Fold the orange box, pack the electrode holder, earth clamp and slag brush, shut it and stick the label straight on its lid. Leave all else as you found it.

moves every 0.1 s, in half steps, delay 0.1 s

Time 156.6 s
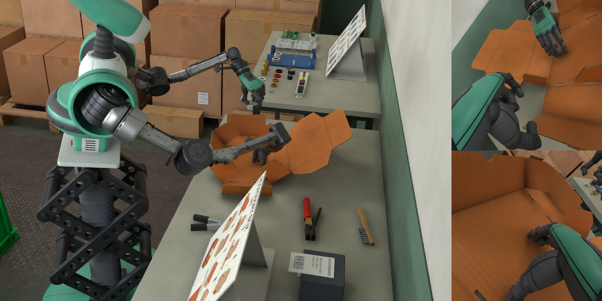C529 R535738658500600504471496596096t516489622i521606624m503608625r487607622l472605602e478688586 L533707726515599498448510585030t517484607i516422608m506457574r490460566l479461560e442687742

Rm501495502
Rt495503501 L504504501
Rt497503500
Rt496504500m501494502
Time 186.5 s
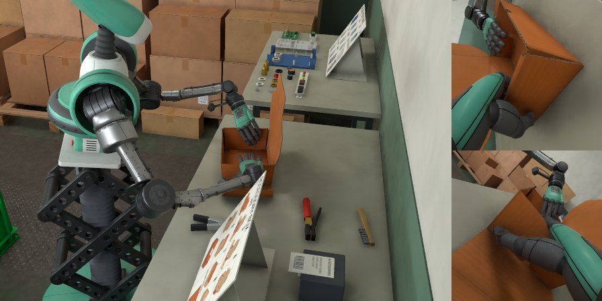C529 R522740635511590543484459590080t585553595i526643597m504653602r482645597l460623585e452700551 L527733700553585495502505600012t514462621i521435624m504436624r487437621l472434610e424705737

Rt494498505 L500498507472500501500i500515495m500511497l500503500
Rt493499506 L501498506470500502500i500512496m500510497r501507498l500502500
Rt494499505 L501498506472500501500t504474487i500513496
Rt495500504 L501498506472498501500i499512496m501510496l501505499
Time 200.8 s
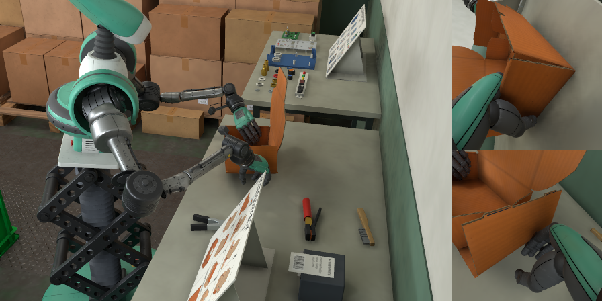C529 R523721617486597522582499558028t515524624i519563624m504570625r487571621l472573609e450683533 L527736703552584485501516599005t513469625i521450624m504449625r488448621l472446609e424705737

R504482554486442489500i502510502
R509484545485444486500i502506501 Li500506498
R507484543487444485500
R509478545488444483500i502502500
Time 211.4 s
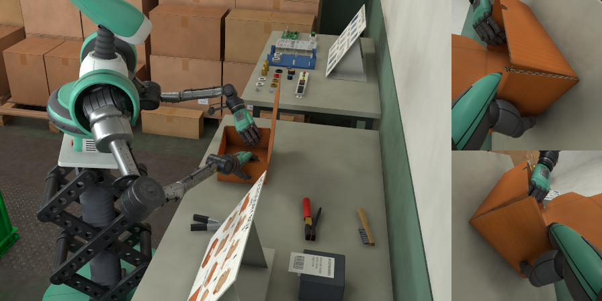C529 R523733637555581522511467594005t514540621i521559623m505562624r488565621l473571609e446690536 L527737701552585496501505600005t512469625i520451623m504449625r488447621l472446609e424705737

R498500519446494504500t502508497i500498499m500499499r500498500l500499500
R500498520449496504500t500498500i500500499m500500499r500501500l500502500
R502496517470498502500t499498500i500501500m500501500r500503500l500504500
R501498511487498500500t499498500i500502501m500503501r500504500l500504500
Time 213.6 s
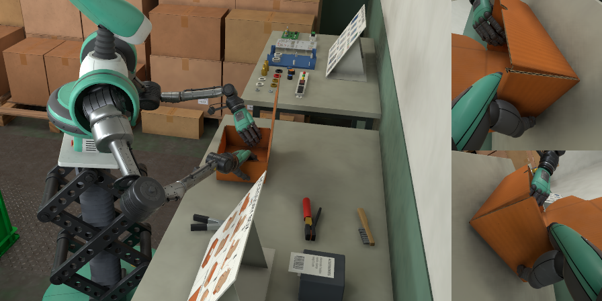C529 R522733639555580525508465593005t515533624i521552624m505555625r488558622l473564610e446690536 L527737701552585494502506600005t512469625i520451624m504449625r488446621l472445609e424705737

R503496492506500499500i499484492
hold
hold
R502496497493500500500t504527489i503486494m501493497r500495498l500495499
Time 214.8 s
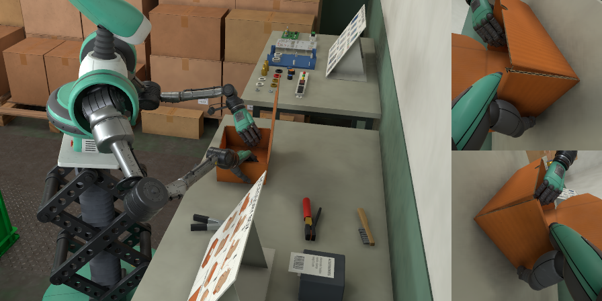C529 R522735638554583511509481598014t514530623i516558624m504560625r487563622l473569610e449692539 L527737701552585496501504600005t512469625i520451624m504448625r488446621l472445609e424705737

R502530497i500502499m500502500
Rt501501501i501504501m500503501l500498500
Ri503504501r500500499
Rt501500501i505502502m500498501r500495499l500497499
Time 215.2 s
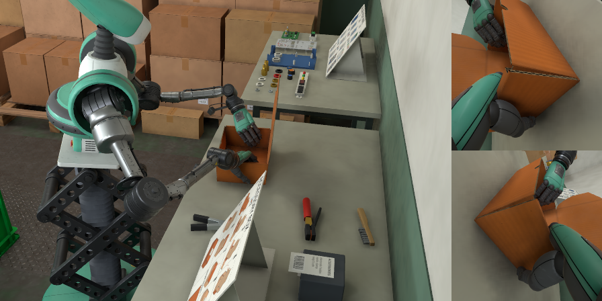C529 R522735638553584512509481598016t514530624i517560624m504562625r487564622l473568610e449692539 L527737701552585496501505600005t512469625i520451624m504448625r488446621l472445609e424705737

R504524498t501504501i504497501m500495500r500494499l499494499 L501514506
R504520498m500495500 L499510504497502500500
R504514498497500498500t500505500i500494500m500494500r500495500l500496500 L500508503
R504510498t500506500i500494500m500495500r501500500l500496500 L500504503497502500500
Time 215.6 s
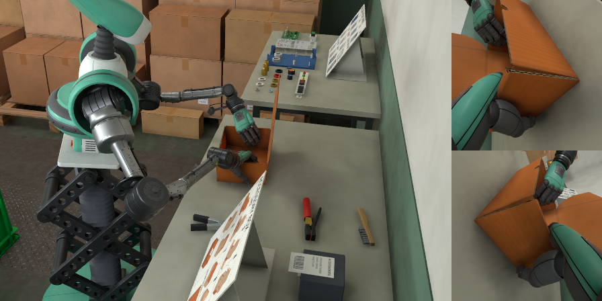C529 R522735638552584511509481598010t515533625i521558626m504558625r487559621l472563609e449692539 L527737701552585496501504600005t512469625i520450624m504448625r488446621l472445609e424705737

R503506500500500497500t500504500i500494500m500499500l500499500 L500500503
R503502500t500504499i500498499m501498499r500499500 L499496502498500499500
R503494500t501511496i499495497m501496498r500499500 L500488503
R506486505500500497500t501517493i499492496m501494497r500498499 L500480507498498499500
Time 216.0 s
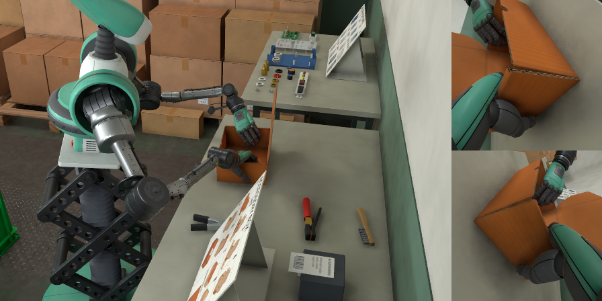C529 R522735638552584512509481598007t515534625i521555626m504557626r487559622l472562609e449692539 L527737701552585496501504600005t512469625i520450624m504448625r488446621l472445609e424705738

R521482521500492497500t502518493i499491496m500493497r500497499 L499480524497490500500
R535486540500482500500i500490497 L494486544497480500500
R548492552500476500500m500493497l501499500 L492494560500474500500
R552498560500474500500 L491500564500470500500
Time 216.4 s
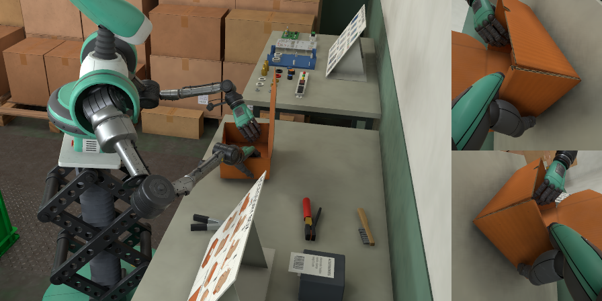C529 R527732644552584516500481598005t515536624i521555626m504557626r487559622l472562609e457691545 L526733707552585500492504600005t512469625i520450624m504448625r488446621l473445609e420704741

R555500563500472500500i499490496r501497499 L492500567500468500500
R554500562500472500500 L491502564498468499500
R544504551500478500500 L493508548500476500500
R534510538500484500500 L497514530500486500500
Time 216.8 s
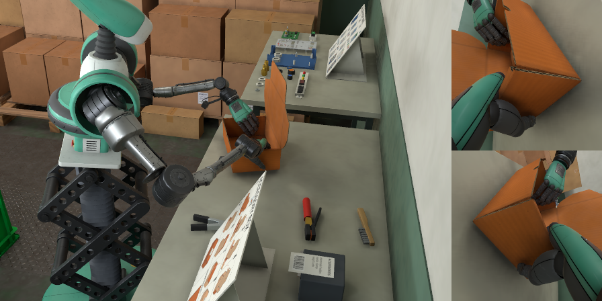C529 R538732657547584526481481596005t515536624i521555626m504557626r488559622l473562609e468692560 L525734720551585511472505596005t512468625i520450624m504447625r487445621l473444609e414704744

R520520520501490498500 L499520514
R508524509 L499520504500496500500
R502516501 L498514499
R500508500500500500500i499491496l499499500
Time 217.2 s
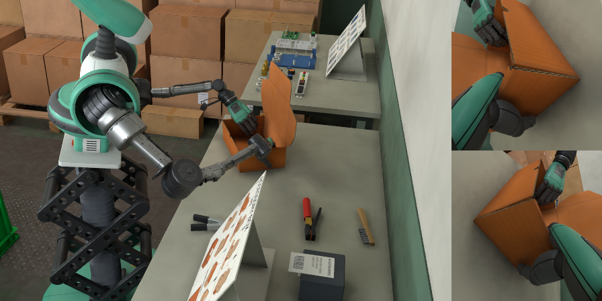C529 R541735662546584529475481595005t516535624i521554626m504556626r488558622l473562609e470693565 L525737723550585514467504594005t512468625i520450624m504448625r488446621l473445609e413704744

hold
L500506500498500499500
hold
hold
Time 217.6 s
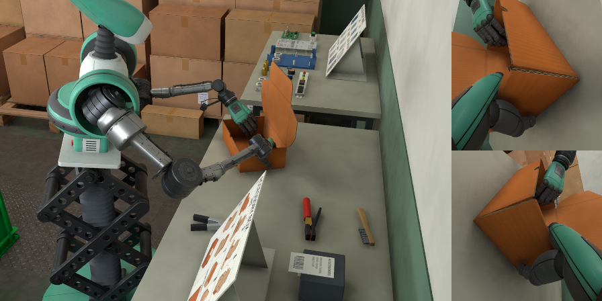C529 R541735662545584529475481595005t515535624i521554625m504556626r488558622l472562609e470693566 L524737723550586513467504594005t512468625i520450624m504448625r488446621l473445609e413704744

R500500500t501513496i499494498m500495498r500498499l500499500 L500498500500500500500t503485496i500505498m500504498r500501500l499501500
R502492501500500500500t500505499i500498499m500498499r500499500 L500488500t501495499i500502500m500501500l500501500
R503480500t500499500i500501500m500501500r500501500l500501500 L502474501498502499500t500501500i500499500m500499500r500499500l500499500
R501464498500502497500t500499500i500501500m500501500r500502500l500502500 L500458503498504499500t500501500m500498500l500498500
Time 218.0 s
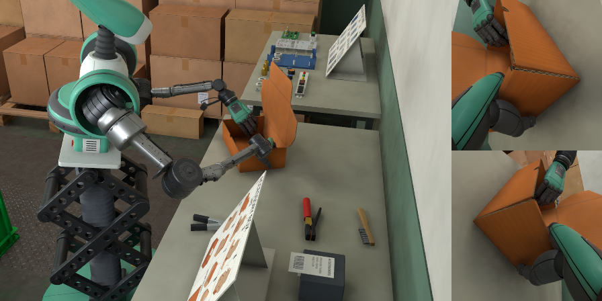C529 R541734662544585529475481595006t515534625i521555625m503556626r488559622l472561609e471692565 L524736723549586513467504594006t512470625i520450625m504448625r487446622l472445609e413704744

R499440492488502493500t500498500i500502500m500502500r500502500l500503500 L504434505497510498500t500501500i500498500m500498500r500498500l500498500
R497420488475506490500t500498500i500502500m500502500r500503500l500503500 L507414508495514496500t501502500i500498500m500498500r500497500l500498500
R497406485474516498500t500495500i500506499m500507499r500505500l500505500 L501402511499500504500t501505500i500492500m500493500r500492500l500493500
R495410484480528510500t500490500i500512499m501511499r500510500l500509500 L495402514502480514500t502508499i500485499m500486499r500492499l499489500
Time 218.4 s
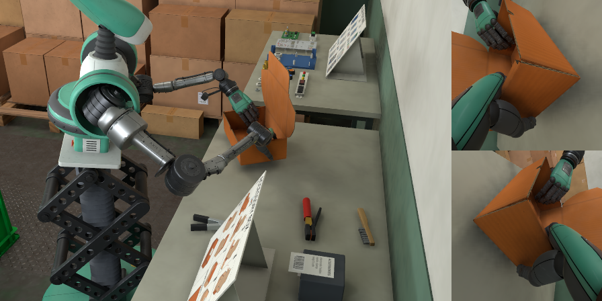C529 R541721660549585518477493597013t515532625i521561626m503561627r488562622l473565609e475684563 L525722723551586508474506596012t512471625i520445625m504444626r487442622l473442610e417699748

R496426476491542521500t500485500i499517498m501515498r500513499l500512500e519458492 L487420517496460522500t502510499i500479499m501479499r500486499l500484499
R492448471498552529500t500483500i499521497m501518497r500517499l500517500 L479440521486448527500t502505500i501483500m501484498r501489499l500487499
R493460467503556532500t500482500i499522498m501522496r501521497l497519499 L475452526480440525500t501502500i501493501m501494500r501490498l500489498
R496464466504554531500t500482500i500516501m501524496r501521497l499514497 L471450531479436521500t501499500i501501501m500502500l500497499
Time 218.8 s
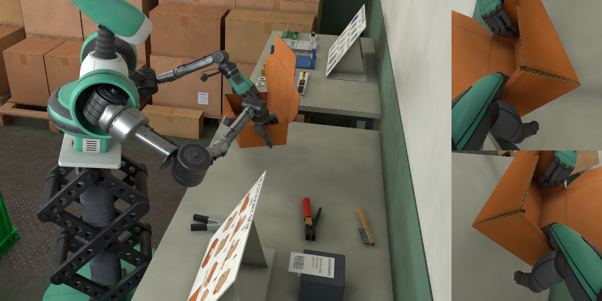C529 R538707656538593501506496600050t515516625i521581624m504582625r488585622l473587609e478678562 L521707726533593515448504585041t514480624i521424625m504423624r488422622l474418608e420695751

R503478470503540520500t500486499m500517498r500517497l499506498 L468442538477432513500l499504500e480496510
R510494470503524510500m499503502r499510498l498500500 L463434548476428504500m499504500r499503499l498508502
Rt500497500m498493504r499499501l497493505 L458426551474424498500i500501500r499504500l494511503
Rt500499500i500494501m498488504r498492503l497488509 L456422554471422495500r497506501l493515505
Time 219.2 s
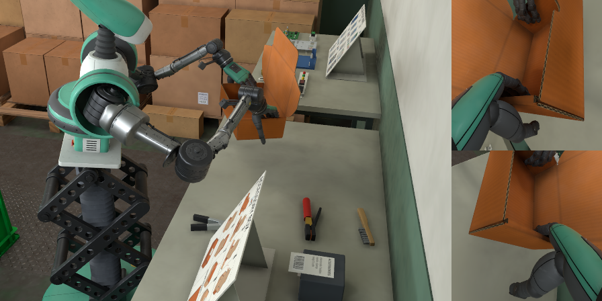C529 R536702656528596497522497598089t515500624i522600624m506607622r491613616l475617593e479676563 L514696728518597515419507558038t515479624i521427625m504425626r491415620l480405603e416693753

Ri499490502m497482503r498486505l497483512 L455418559470418492500r497509501l489522506
R501500498500500500500t500497500i497489503m496479504r494484506l497481513 L506510499504508501500m499505499r496518500l487524508
Rt500497500i496486503m495475503r495482506l496479515 Lm498509498r493524500l485529508
Ri496489502m496478501r494483505l496480512 Lm498512497r494527499l493524502
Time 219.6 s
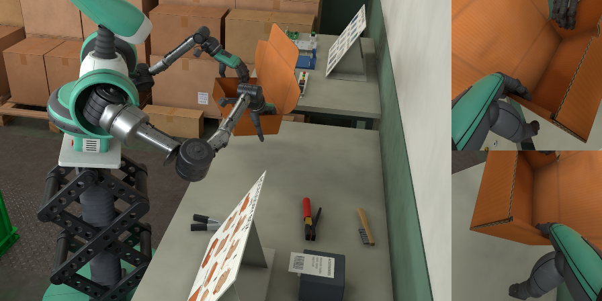C529 R534700658530595498515497599085t515498624i522596625m506600626r490606619l473608600e479676564 L510692728516598514415506552039t515479624i521427625m505423626r492413622l471418608e417692754

Ri500501500m496486500r496489502l494485508 Lm499506498r497521497l496515500
Ri501504499r496489502l495484507 Lm499506498r497523496l500504500
R507504485i501505499m497489499r497490502l496485506 Lr497525496l503494501
Rm498491499r499490502l496485506 L499500514r497527495l504492501
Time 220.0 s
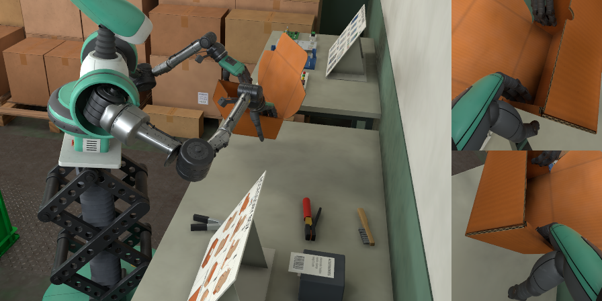C529 R534700659529596500516496599081t515497624i521595626m503593626r486600621l469602604e479676564 L511693727517598512415508552037t515479624i521427625m504427625r490416623l467433609e416692754

Rm498492499r499491501l496485506 Lr497528494l503494500
Rm498494499l497485506 Lr497529493l503497499
R512508481m498495499r500492501l499486505 L498500516501492498500r498530492
R514522475501512496500m499496499r500492501l499486505 L502516514502492494500r499531491e482516494
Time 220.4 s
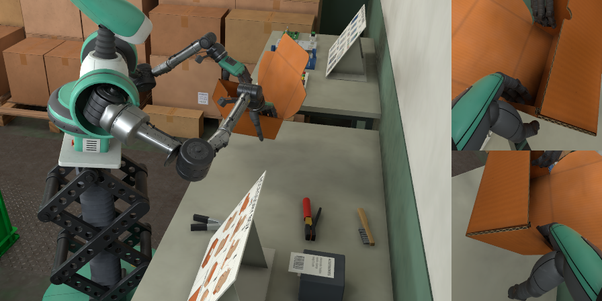C529 R534700659529596500515496599082t515497624i521596625m503592626r486598622l468601604e479676564 L511693726517598511415508553036t515479624i521427625m503429625r488418623l470426609e416692754

R518544471501514488500m499496499l499486505 L506540512503492487500m500503499r499532490l503498500
R519558469503514487500m499497499l499485505 L508556509502492484500m500502500r499533489l504497500
R522560469504514485500 L511558509503494482500m500501500r500534488l505497500
R522560469502514484500m499497500l497485506 L511558509503494482500r501535488l505496500
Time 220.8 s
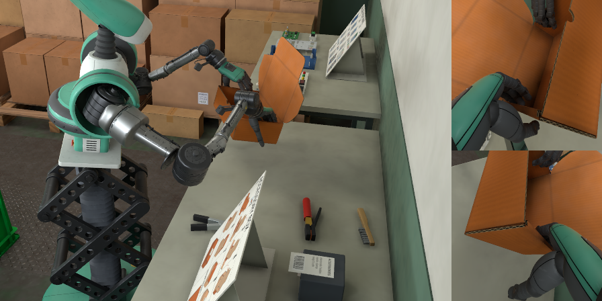C529 R535707658537593501516493598083t515497624i521596625m503593625r488599622l471601604e476680560 L513701725525596511417515554035t515479624i521427625m503430624r487419623l469427609e410698751

R522562469502516484500m500498500r499491501l497485506 L510560510503494482500m500499500r501535488
R522562469504516485500 L510560510503492482500
R520562467504514485500m500498500 L510560510502492484500m500497501l506494500
R520558467503512487500m499498500r498490501 L509560512504494485500l506493500
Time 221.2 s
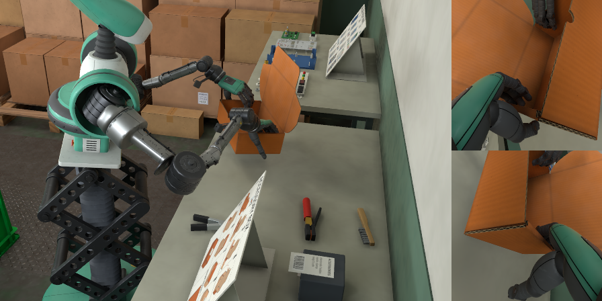C529 R538718656548588501518489598083t515497624i521596625m504594625r489599622l470602604e471686557 L516713723536592512420524555035t515479624i521427625m503430625r487421623l468428609e403703747

R519556469503512490500r497489501 L509558512504494485500l507493500
R516548472503512492500m499498501 L505550514501492488500l508492500
R514540475m499499501l498485505 L501540516500492493500l508491500
R513532477503512500500r496489500 L499532517l509491499
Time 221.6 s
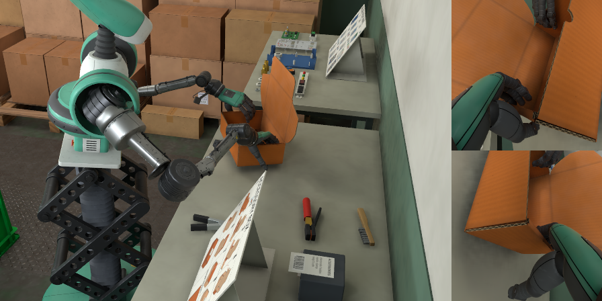C529 R539727654555584501517487598084t515497624i521596625m504595625r489600622l470602604e468689557 L519723722544589512423530556037t515479624i521427625m503428625r487421623l468428610e399706744

R513530477r496488500l499484505 L499530517l509490499
R510524480m499496500l503490503 L499520514l510489499
Rr496483501l504488504 L499510514l510488499
Rm500495500r496482502 Ll510487498
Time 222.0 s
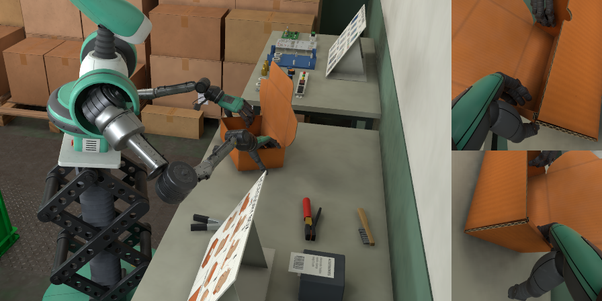C529 R539730654556583502518485597085t515497624i521596625m504598625r489603620l465596606e467691556 L518727722545588513423531556037t515479624i521427625m503428625r487422623l468430610e398707743

Rm500494500r496481502l505488504 Ll511487498
Rr495480502l506488503 Lt500502500i500498500m501498500r501532488l511486498
R509518485r495479502l507488503 L501504511t500507500i500493500m501492500r500527490l510479497e497508490
R509518492m499494500r495478502l508487503 L504502505t500513500i500487500m500487500r500522492l509470495
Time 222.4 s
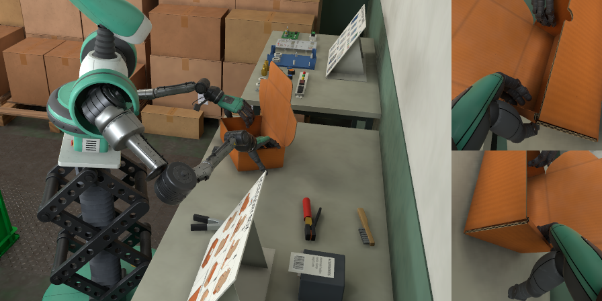C529 R539730654557582502518485597085t515497624i521596625m504597625r488602621l465595607e467691556 L519727722545588513423531556041t515481624i521425625m504425626r487421623l469429610e398707743

R508518496r496478501l509488503 L504500501t500512500m500488500r499521493l509469494
R504518501m500496500 L504500495i500493500r498520494l507469492
R500520503m501500500r497482500l510491502 L503498492r498523494l507471490
R499522504m501503500r498486500l510493501 L503496492l507473490
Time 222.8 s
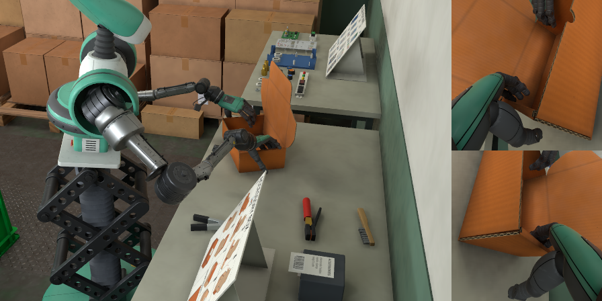C529 R540729656557582502521484596082t515497624i521596625m504592625r486592622l464586609e467692558 L519727722545588514422532554064t515492624i521414625m504414626r488413622l467418611e398708741

R499522504m500504500r498489500l511497500 L505490491r498525495l508474490
R499522504m500503500r499493500l512498501 L505488491l508475489
R498520503r499496500l513500500 L505484491l509475489
R496516505r499498500l513502499 L505480491
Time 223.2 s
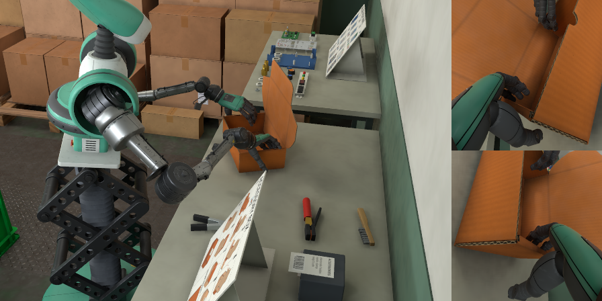C529 R540729657557582501522483596084t515497624i521596625m504596625r484587622l465583610e467693559 L519724721545588514421532553064t515493624i521414625m504413626r487412621l466416610e399708741

R497504508r499500500l513500499 L503472492l511478491
R495494509r500503500l514504498e512488507 L502466494l511478491
R500470507r503508500l508508498e516482505 L502458497r499527495l511478491
R498452506r501508499l500512497e514480501 L500452500l511480491
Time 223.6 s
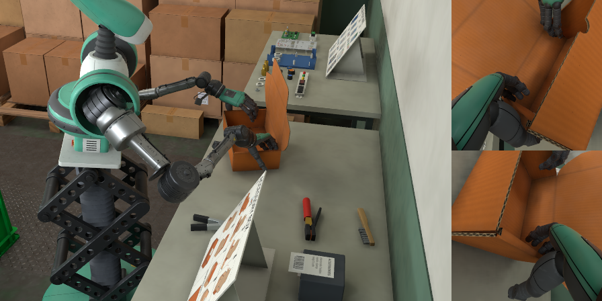C529 R539727658555584500522486596084t515497624i521596625m504596625r485590622l477586609e469691560 L520717720545588514421531553064t515493624i521414625m504413626r487412621l466412609e402707742

R498444503r501506499l498511497e514480498 L498456499
R499442502r501503499l497506498 L500460500r499527495l512482492
R500448500r501502500l498503499 L500472500l512483492
R499458502l498502500 L500478500r500505499l503503501
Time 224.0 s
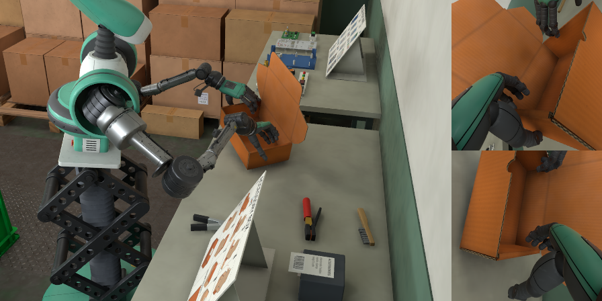C529 R539715659554584500522486596084t515497624i521596625m504596625r487596621l474596606e472687560 L520709720544588514422531554065t515494624i521414625m504413626r487437617l473395602e405706744

R500474500 L500490500r499487504l500508504
Lr500482505l500509505
Lr500483504l501508503
Lr501491501l500505502
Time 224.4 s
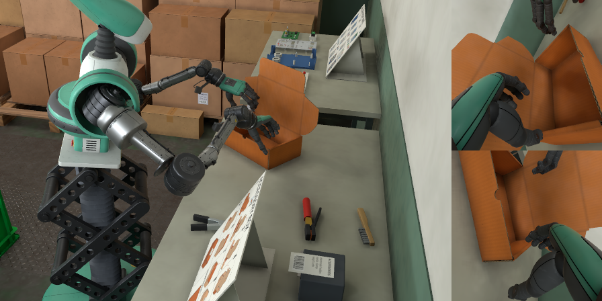C529 R539712659554584500522486596084t515497624i521596625m504596625r487597622l472597606e472686560 L520708720545588514422531554064t515493624i521414625m504413626r487422621l473406607e405705744

Lr501491500l500504502
Lr500493500l499502501
hold
R498498499
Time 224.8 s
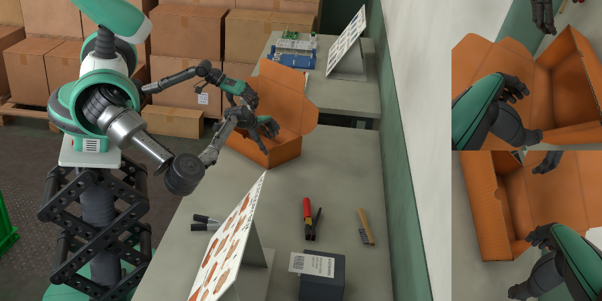C529 R539712659554584500522486596084t515497624i521596625m504596625r487597622l472597606e472686560 L520708720545588514422531554064t515493624i521414625m504413626r487414621l472411609e405705744

Lr500499500
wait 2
R506498505499484502500t500505500i500495500m500496500r500495500l500499501 L498500503506506502500t500495500i500504500m500505500r500505500l500503500
R513498510496468502500t500510500i500489500m500490500r500490500l500494503 L495502509514514505500t500489500i500510500m500510500r500511500l500508500
R519496512496460502500t500512500i500487500m500488500r500488500l500491503 L496504512517516508500t500488500i500512500m500512500r500512500l500509500
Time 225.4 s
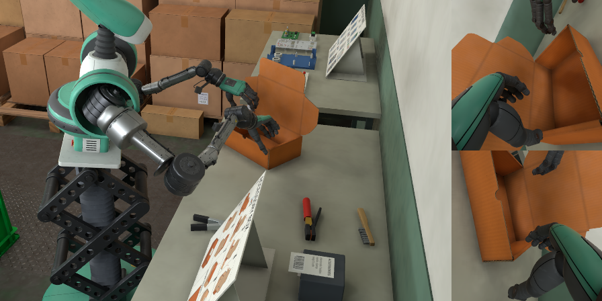C529 R539712659554584503516487598079t515499624i521593625m504594625r487595622l472597606e474683560 L519708720544588516423528557060t515491624i521416625m504416626r487415621l473413610e406704746

R517496513498458503500t500511500i500487500m500488500r500488500l500489502 L496504512515516507500t500495500i500502500m500501500r500505500
R517494513498458503500t500511500i500488500m500488500r500488500l500489501 L494504511515516507500t501483497i499508499m500504499r500504500l500505499
R517494513498458503500t500510500i500495500m500489500r500489500l500488500 L494504511515518507500t500499500i500503500m500503500l500500499
R517494513498458503500t500509500i500495500m500495500r500495500l500495500 L495510509515516507500t500497500m500503500l500503500
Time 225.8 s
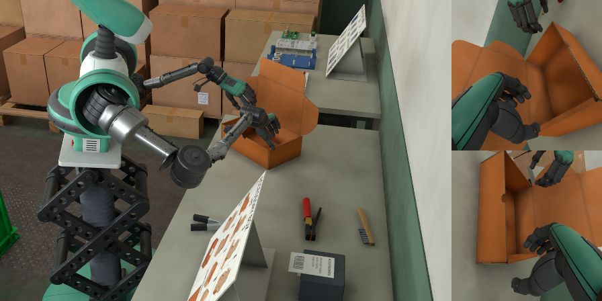C529 R543711662550585515487490599049t515513625i521577625m504579625r487579622l472582609e478679564 L518709723542588521429518568037t515476623i521426625m504423625r487425621l473423609e407699750

R520494513498458503500t500502500i500497500m500496500r500496500l500495500 L495518509515514507500t501486497i500510498m500507499
R519494515496458502500t500503500 L497524508509510505500t500502501i500499500m500501500
R519494515496458502500t500506499i500497500m500496500 L498528503i500498500
R519496515496458502500t500501500i500499500m500499500 L499530502502502501500
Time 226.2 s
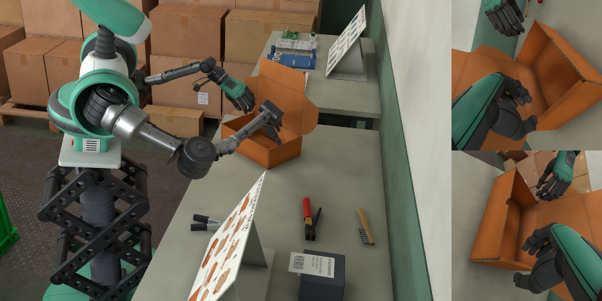C529 R547710666542587527459492591039t515519625i521574625m504573625r487574622l472576609e482677575 L518713724541588524435509576027t516472623i521431625m504428625r487426621l473424609e407698752

R517504513498462503500t500501500m500501500 L498532499
R513522510498474503500t500498500 L500528500
R508542503499486502500m500501500 L500528500
R501552498 L498526499
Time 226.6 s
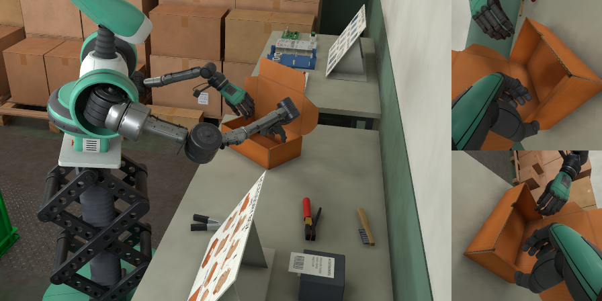C529 R549713669533588534439492579037t515521624i521573625m504573625r487574622l472576609e484674587 L518719725540588525435508576037t515479625i521427625m504427625r487426621l473424609e406699751

R500550497 L498526499
R498546499 L498524499e493512490
R500542500 L500524500
R500528500 L500516500
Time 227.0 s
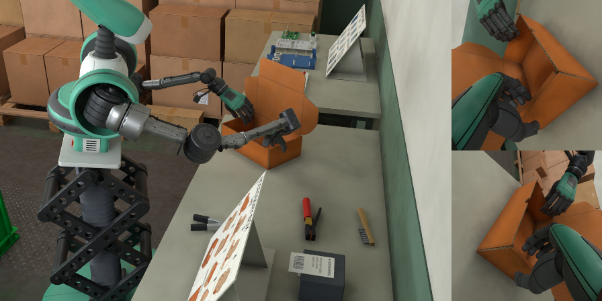C529 R549723668532588534438492578038t515520624i521573625m504573625r487574622l472576609e483678589 L518725724540588525435508576037t515479625i521427625m504427625r487426621l473425609e404701749

hold
hold
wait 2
Rt500502500i500498500m500497500r500497500l500497500 Lt500496500i500502500m500503500r500503500l500502500
Rt500504500i500495500m500495500r500495500l500495500 Lt500494500i500504500m500505500r500505500l500504500
